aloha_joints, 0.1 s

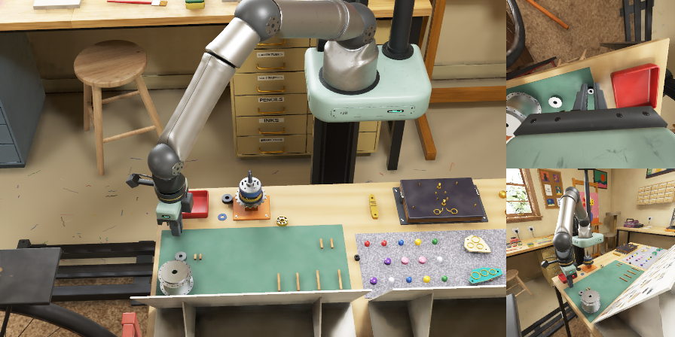R joints 48 56 4 74 -5 50 -122, 489 -451 16, 0 0 -100, -99 17 0, 11. Torso joints 532. Base. Camera 1534 -255 1266, -70 -1 -71, 2 100 -3
[0.832, 0.979, 0.076, 1.290, -0.085, 0.877, -2.132, 0.10, 0.532, 0.000, 0.000, 0.000]

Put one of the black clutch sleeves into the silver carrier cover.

[0.833, 0.953, 0.079, 1.296, -0.085, 0.898, -2.132, 0.07, 0.532, 0.000, 0.000, 0.000]
